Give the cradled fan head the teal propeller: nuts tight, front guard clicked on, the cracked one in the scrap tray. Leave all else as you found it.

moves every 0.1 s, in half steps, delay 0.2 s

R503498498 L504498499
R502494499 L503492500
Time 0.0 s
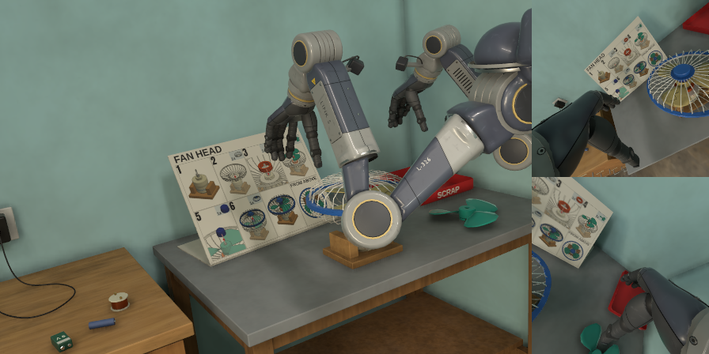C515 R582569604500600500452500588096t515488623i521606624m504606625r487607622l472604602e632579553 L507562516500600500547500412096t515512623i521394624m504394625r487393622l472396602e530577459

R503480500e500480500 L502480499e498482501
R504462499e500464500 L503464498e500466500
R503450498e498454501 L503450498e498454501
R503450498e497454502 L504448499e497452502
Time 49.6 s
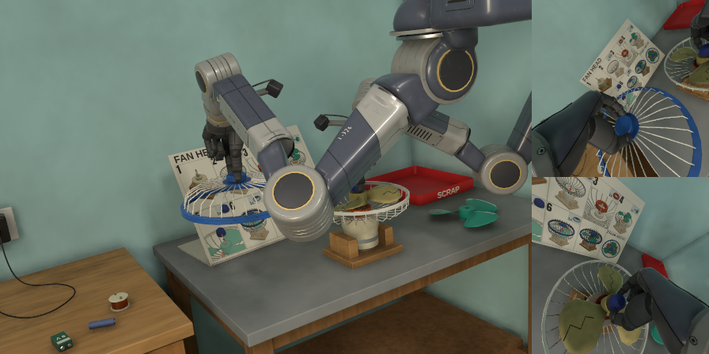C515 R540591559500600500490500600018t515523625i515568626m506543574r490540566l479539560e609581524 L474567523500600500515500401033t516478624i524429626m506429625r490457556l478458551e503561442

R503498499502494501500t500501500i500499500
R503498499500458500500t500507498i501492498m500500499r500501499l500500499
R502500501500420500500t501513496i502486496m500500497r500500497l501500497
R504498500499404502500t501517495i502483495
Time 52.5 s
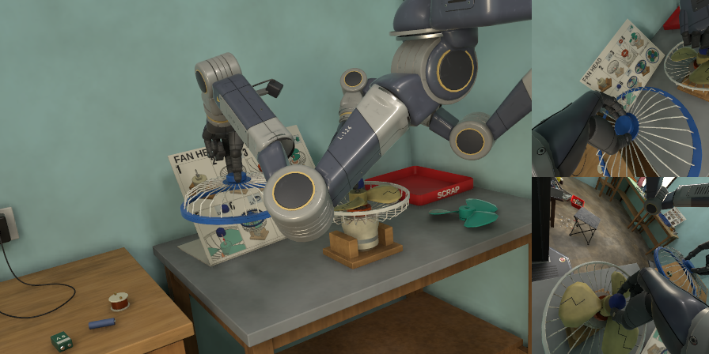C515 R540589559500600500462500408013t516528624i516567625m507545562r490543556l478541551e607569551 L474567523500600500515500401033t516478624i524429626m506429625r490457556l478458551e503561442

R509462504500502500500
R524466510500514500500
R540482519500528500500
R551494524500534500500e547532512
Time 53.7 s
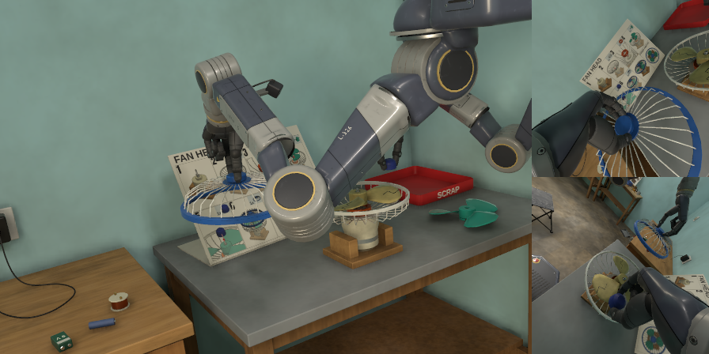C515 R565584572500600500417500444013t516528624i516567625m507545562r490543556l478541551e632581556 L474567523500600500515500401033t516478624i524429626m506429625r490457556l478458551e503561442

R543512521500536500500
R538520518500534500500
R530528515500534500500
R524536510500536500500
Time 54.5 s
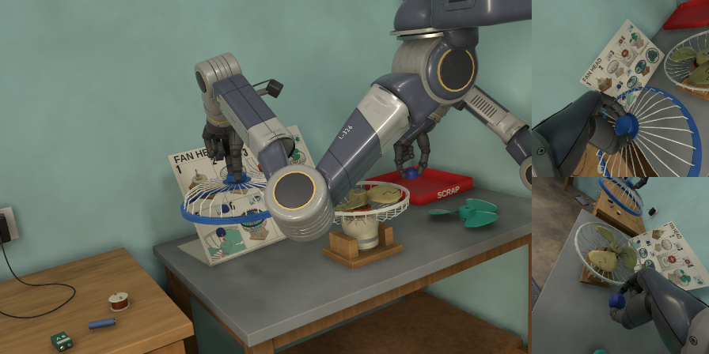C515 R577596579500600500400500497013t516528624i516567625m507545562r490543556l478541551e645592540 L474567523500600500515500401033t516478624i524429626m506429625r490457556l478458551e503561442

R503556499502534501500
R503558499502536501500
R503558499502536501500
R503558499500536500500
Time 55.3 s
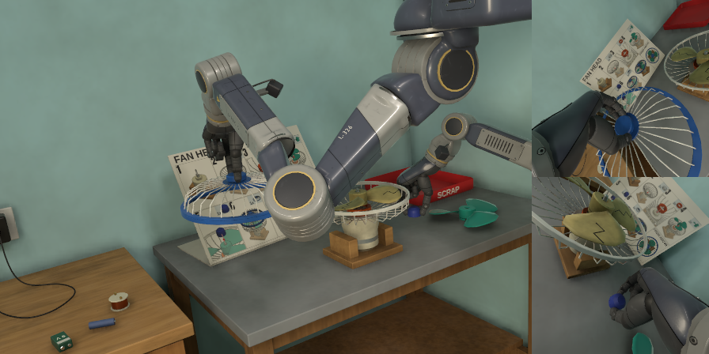C515 R577620579501600500411501545013t516528624i516567625m507545562r490543556l478541551e653596520 L474567523500600500515500401033t516478624i524429626m506429625r490457556l478458551e503561442

R503532499500504500500
R503528499
R503524499
R503514499
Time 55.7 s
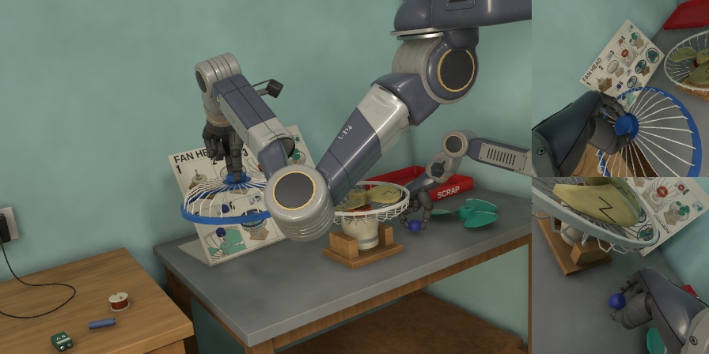C515 R577630579501600500415501553013t516528624i516567625m507545562r490543556l478541551e656596516 L474567523500600500515500401033t516478624i524429626m506429625r490457556l478458551e503561442

hold
hold
Rt501508498i500492498
Rt500499500i500499500
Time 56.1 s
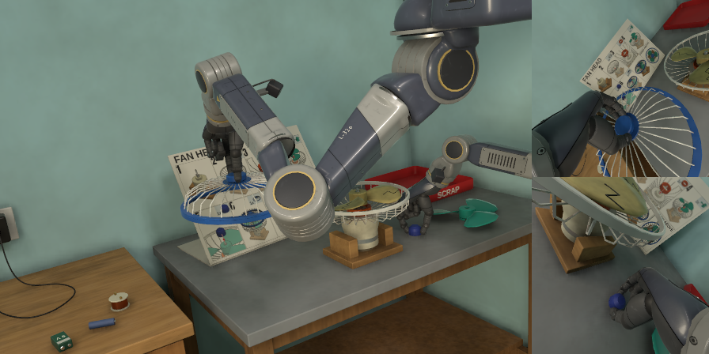C515 R577631579500600500415500553013t516528624i516567625m507545562r490543556l478541551e656596515 L474567523500600500515500401033t516478624i524429626m506429625r490457556l478458551e503561442

Rt500498500i500501500
R502500501t500498500i501503500
Rt500498500i500504500
Rt500493500i500509500m500499503r500499502l500499501
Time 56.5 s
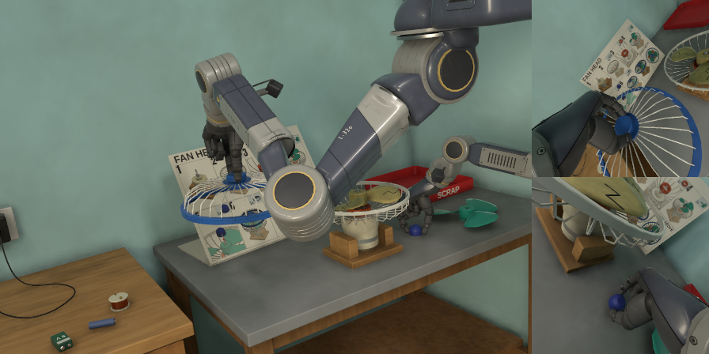C515 R577631579500600500415500553017t516524624i516568625m507545562r490543556l478541551e656596515 L474567523500600500515500401033t516478624i524429626m506429625r490457556l478458551e503561442

Rt499486500i499517500m500499507r500496504l501498505
Ri499518500m500499509r500499505l500499504
Ri499515499r500499503l500499503
Rm500500505r500501504l501499504
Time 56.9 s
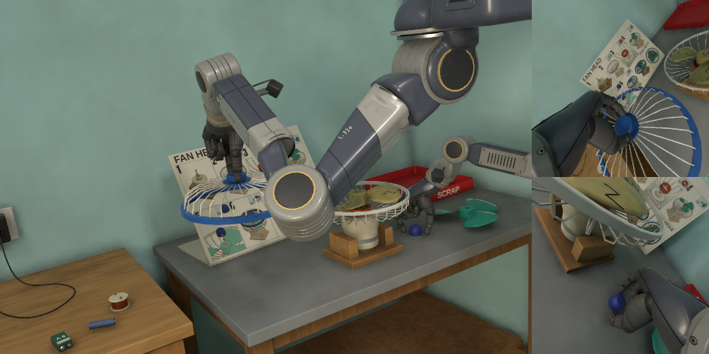C515 R577631579501600500415500553036t515513624i515584625m507543569r490541560l478540554e656596515 L474567523500600500515500401033t516478624i524429626m506429625r490457556l478458551e503561442

Ri500498500l501499504
Ri500493501r499501503
Rr500500502
Ri500496500l500500501
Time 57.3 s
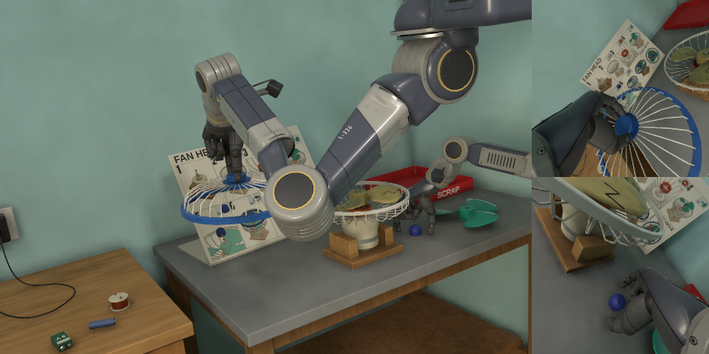C515 R577631579501600500415500553040t515510624i515587625m507543574r490542564l479539559e656596515 L474567523500600500515500401033t516478624i524429626m506429625r490457556l478458551e503561442

R503488499r500499501
R503470499r500499501
R503452499501498503500
R503438499501496503500
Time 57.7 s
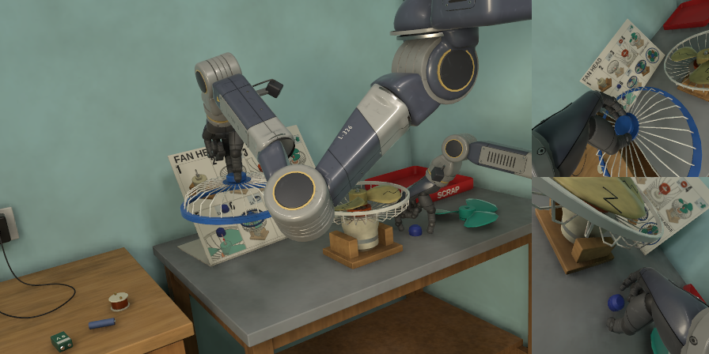C515 R577628579500600500415500553038t515510624i515583625m507543574r490541565l479539559e656596516 L474567523500600500515500401033t516478624i524429626m506429625r490457556l478458551e503561442

R503424499500494500500
R503410499498490499500
R503402499498486499500
R503400499500484500500
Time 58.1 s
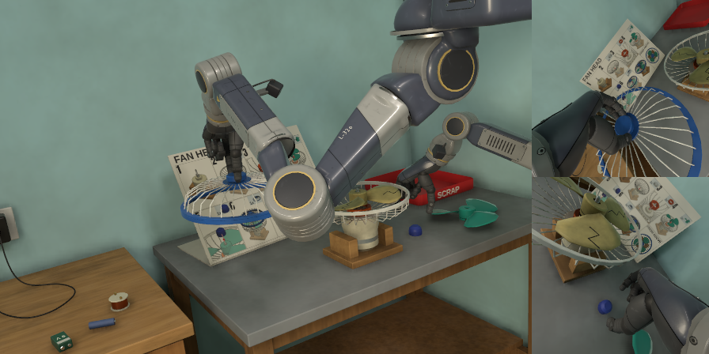C515 R577612579500600500413499548038t515510624i515583625m507543574r490540566l479539559e652596522 L474567523500600500515500401033t516478624i524429626m506429625r490457556l478458551e503561442

R495404496500484500500
R481408488500484500500
R460424476498482499500
R437452464498482499500
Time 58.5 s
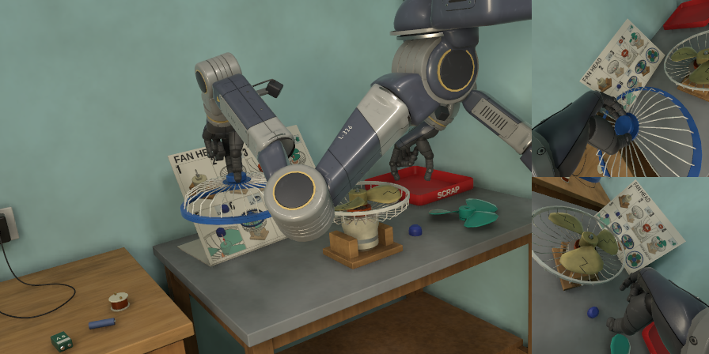C515 R575591577499600501407499538038t515510624i515583625m507543574r490540566l479539559e644593536 L474567523500600500515500401033t516478624i524429626m506429625r490457556l478458551e503561442

R420478457500484500500
R415492455500486500500
R416498453500486500500
R418500454499486502500
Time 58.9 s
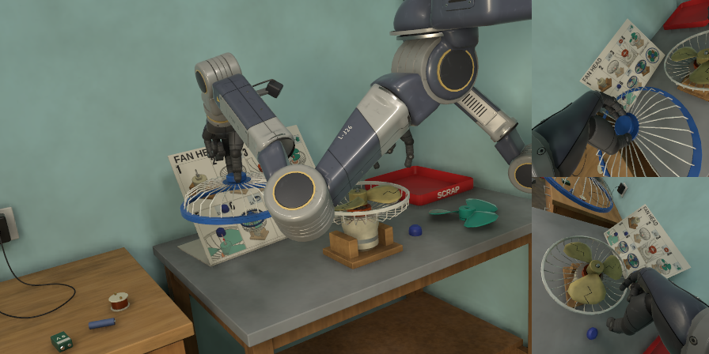C515 R561584570500600500404500527038t515510624i515583625m507543574r490540566l479539559e636589544 L474567523500600500515500401033t516478624i524429626m506429625r490457556l478458551e503561442

R428506460499488502500
R446516468501490503500
R466526479501492503500
R485534489
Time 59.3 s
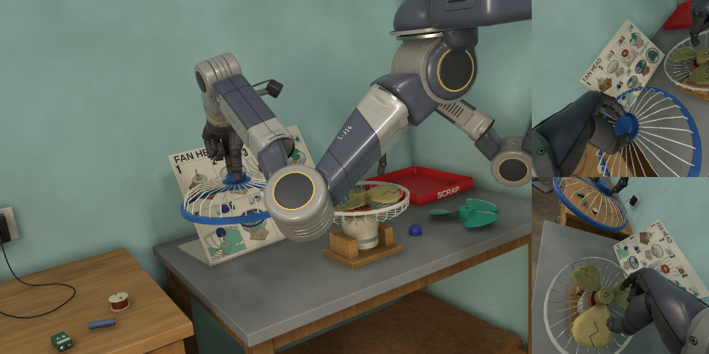C515 R542586560501600501401501516038t515510624i515583625m507543574r490540566l479539559e626584546 L474567523500600500515500401033t516478624i524429626m506429625r490457556l478458551e503561442

R495536496
R501534498
R503524499
R504510502
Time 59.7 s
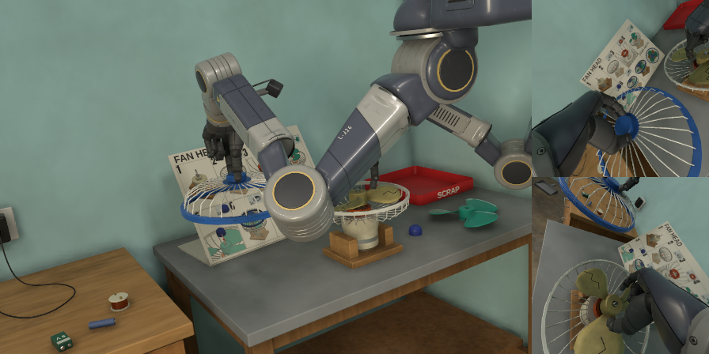C515 R540594559500600500401500514038t515510624i515583625m507543574r490540566l479539559e628586544 L474567523500600500514500401033t516478624i524429626m506429625r490457556l478458551e503561442

R502502501
R503500499
hold
hold
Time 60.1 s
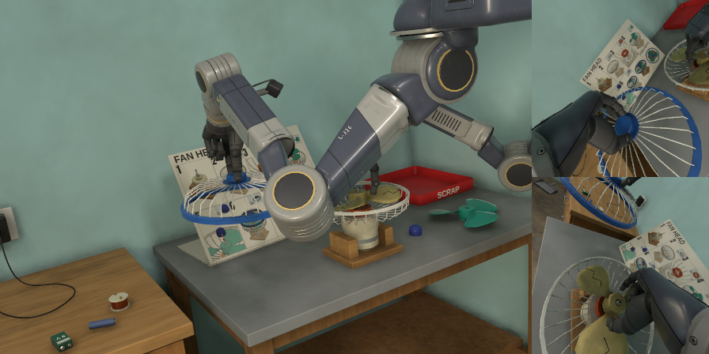C515 R540595559500600501401500515038t515510624i515583625m507543574r490540566l479539559e628587543 L474567523500600500515500401033t516478624i524429626m506429625r490457556l478458551e503561442

hold
Rt500505500i500494500
hold
Ri500495500
Rt500504500i500495500
hold
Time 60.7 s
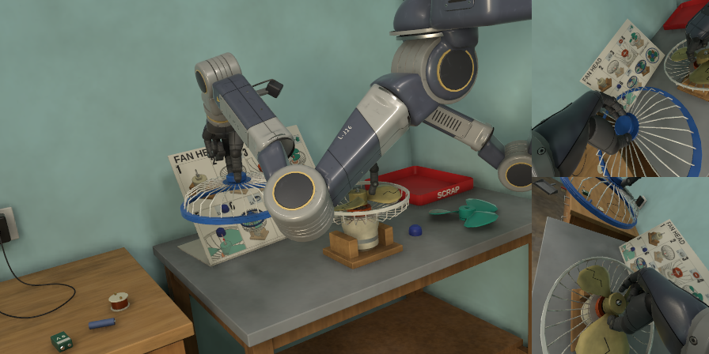C515 R540595559500600501401500515031t515514624i515578625m507543574r490540566l479539559e628587543 L474567523500600500515500401033t516478624i524429626m506429625r490457556l478458551e503561442

Rt500504500i500495500
Rt500504500i500496500
Rt500504500i500496500
hold
Rt501513498i502487497m500500498r500500498l500501498
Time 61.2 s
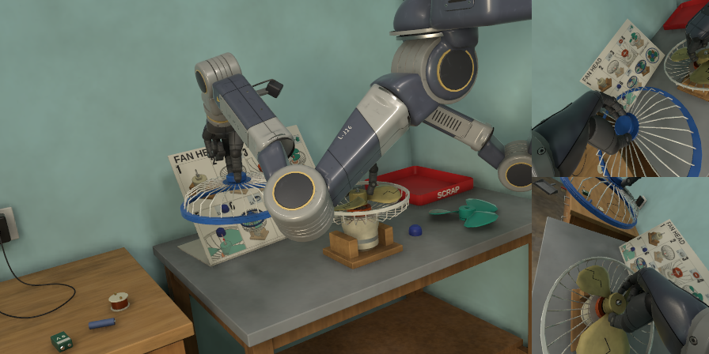C515 R540595559500600501401500515025t515518624i515573625m507543574r490540566l479539559e628587543 L474567523500600500515500401033t516478624i524429626m506429625r490457556l478458551e503561442

Rt502523495i503478494m500500497r500500497l501500497
Rt502525493i503476492m500500497l501501497
Rt502526493i503475492m500500497r500500497l501501497
R503492499m500500497r500500497
R503482499t501518496i502482496m500500497l500500498
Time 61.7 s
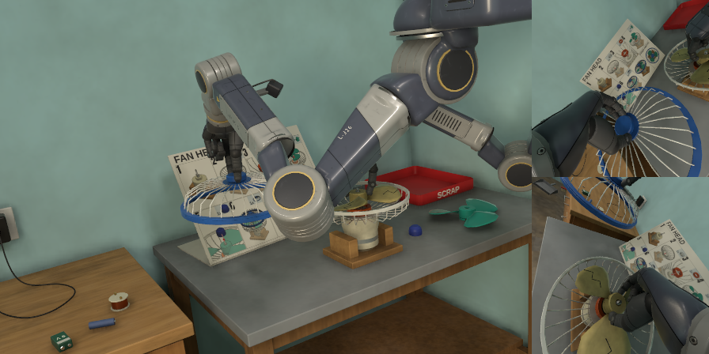C515 R540595559500600501401500515022t515520624i515571625m507543571r490540563l479539557e628587543 L474567523500600500515500401033t516478624i524429626m506429625r490457556l478458551e503561442

R503468499t501511498i502489498m500500497r500500497l500500498
R503458499m500500497l500500498
R505450504500502500500m500500497r500501497l500501498
R511444511500504500500m500500497l500501498
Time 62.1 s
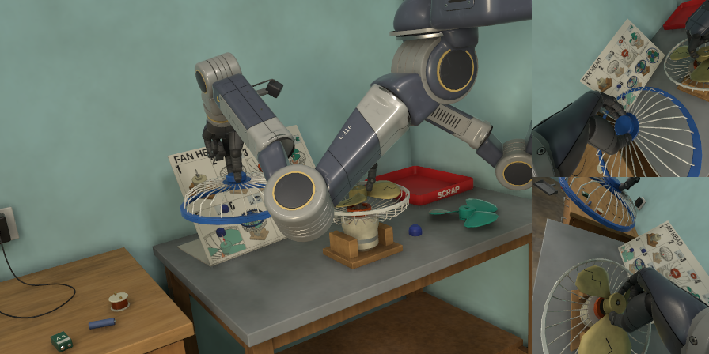C515 R540592559500600500401500515022t515520624i514571625m507543567r490540560l479540554e627586544 L474567523500600500515500401033t516478624i524429626m506429625r490457556l478458551e503561442

R522454531500510500500
R539478560500520500500m500501498r499501499l500501499
R550496582500526500500
R555502589500528500500
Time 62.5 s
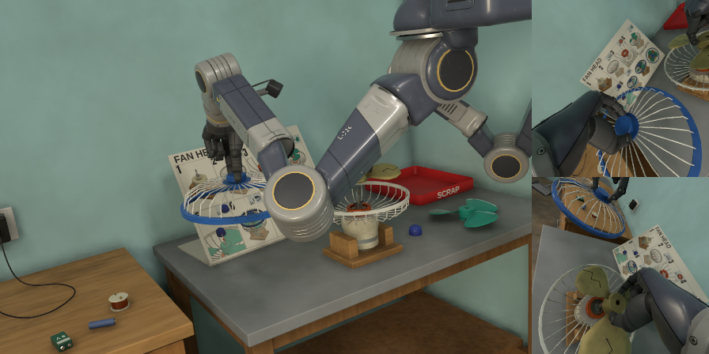C515 R542581562500600501402500519022t515520624i516571625m507544564r491541557l478541551e623582548 L474567523500600500515500401033t516478624i524429626m506429625r490457556l478458551e503561442

R555504589500528500500m500501500r500501499
R555504589500528500500
R555502591500530500500
R555502591500530500500
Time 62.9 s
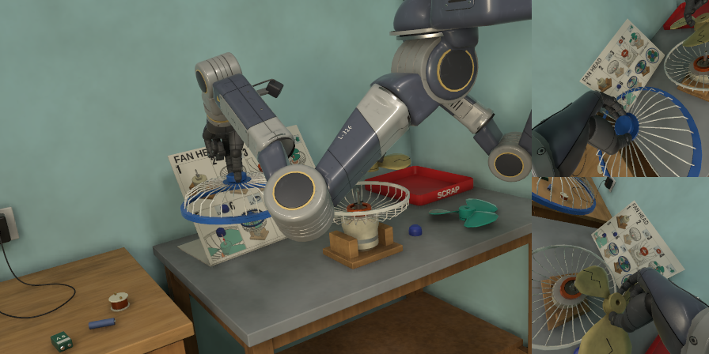C515 R554582584500600500409500541023t515520624i516571625m507545562r490542556l478542551e629584551 L474567523500600500514500401033t516478624i524429626m506429625r490457556l478458551e503561442

R555504589502528501500
R555506589502528501500
R554510588500530500500
R552518587500530500500
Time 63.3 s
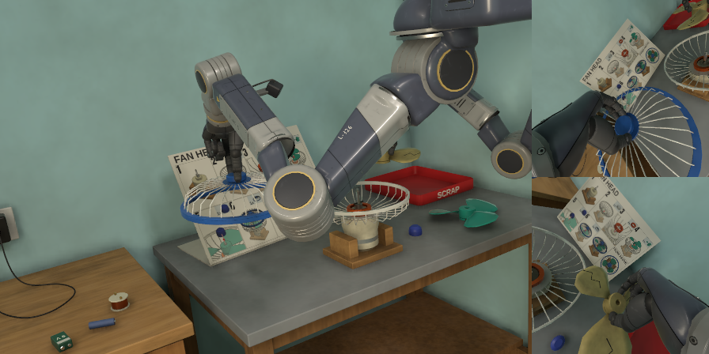C515 R566583604500600500420500560023t515520624i516571625m507545563r490543556l478542551e633583554 L474567523500600500515500401033t516478624i524429626m506429625r490457556l478458551e503561442

R553528586502530501500t502513498i501486497
R551538583503530499500t502516497i501484496
R550542580500530500500t502518496i502481495
R549544580502528501500t502521495i503479494
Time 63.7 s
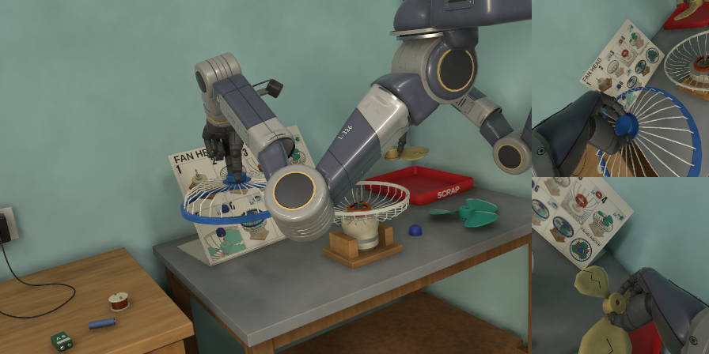C515 R576587621500600500434500575023t515520624i515571625m507545563r490543556l478542551e635582557 L474567523500600500515500401033t516478624i524429626m506429625r490457556l478458551e503561442

R549546580502528501500t502524494i503477493
R549546580502530501500t503526493i504475492
R549544580502530501500
R549546580502530501500
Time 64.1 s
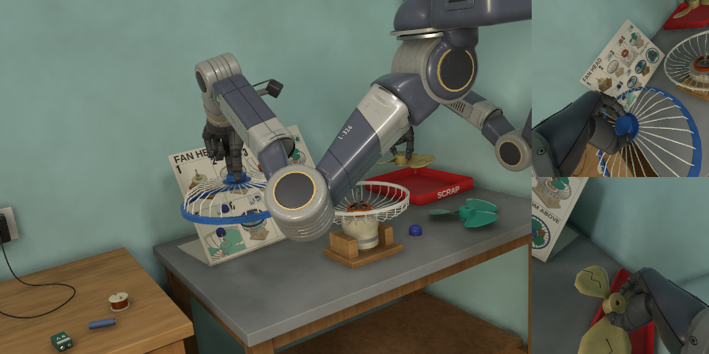C515 R586597640500600500452500588023t515520624i514570625m507545563r490543556l478542551e637581559 L474567523500600500515500401033t516478624i524429626m506429625r490457556l478458551e503561442

R547544579502528501500t502526493
R545542574503526499500
R537534561503522499500
R528524542502516501500
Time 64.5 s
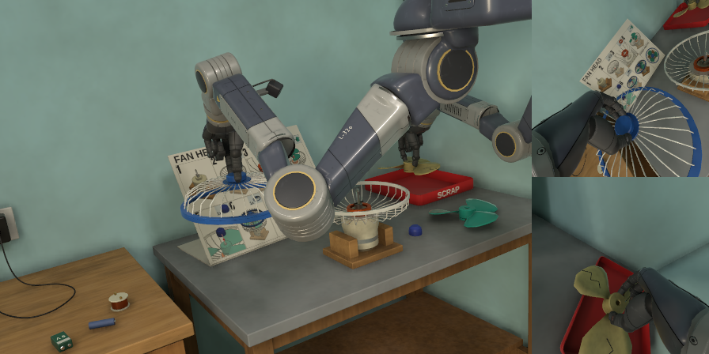C515 R598609660500600500475500597022t515521624i516570625m507545563r490543556l478542551e637575567 L474567523500600500515500401033t516478624i524429626m506429625r490457556l478458551e503561442

R516512524502510501500
R507502509
R502498501t503522495i502478494r500501500
Rt502514497i501486496
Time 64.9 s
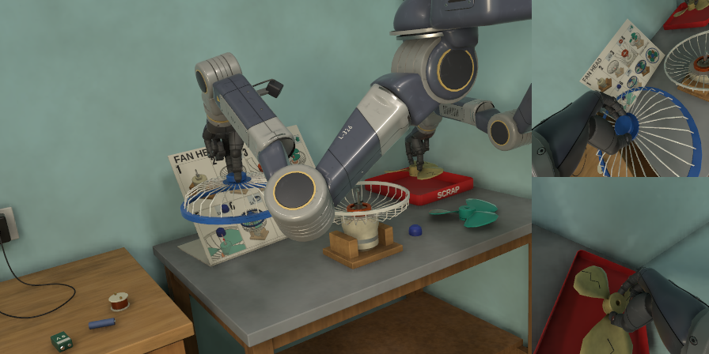C515 R603614668500600500485500599022t515521624i516570625m507545563r490543556l478542551e637572570 L474567523500600500515500401033t516478624i524429626m506429625r490457556l478458551e503561442

Rt502511498i501489498
hold
hold
R508516492501500498500
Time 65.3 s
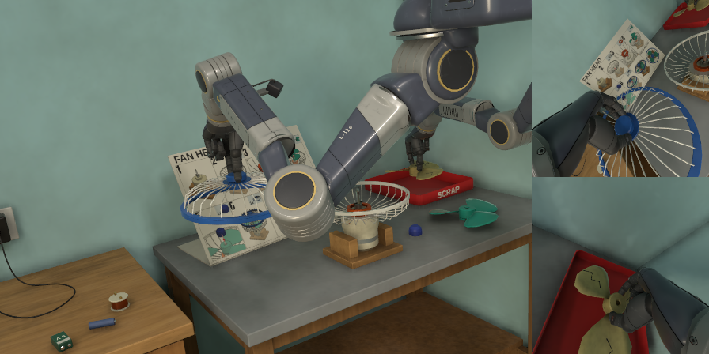C515 R603614668500600501485500599023t516520624i515571625m507545563r490543556l478542551e637572570 L474567523500600500515500401033t516478624i524429626m506429625r490457556l478458551e503561442

R511534489
R510544491501500498500
R506542496
R503534499
